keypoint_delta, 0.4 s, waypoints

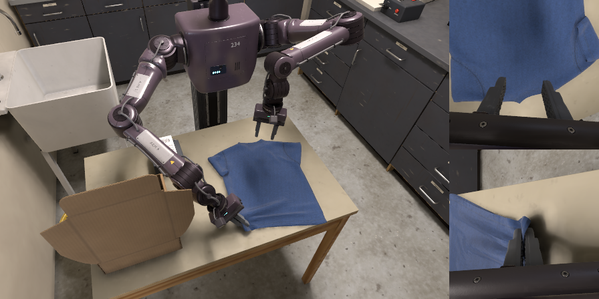R 69 938 506, 66 74 -11, -72 58 -38, 3. L 152 801 804, -9 100 -4, -98 -8 17, 49. Base. Camera 1759, 0 74 67, 100 0 0

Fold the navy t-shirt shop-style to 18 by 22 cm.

R499500504504497503498503499 L498500505501501500501501500 B505499500
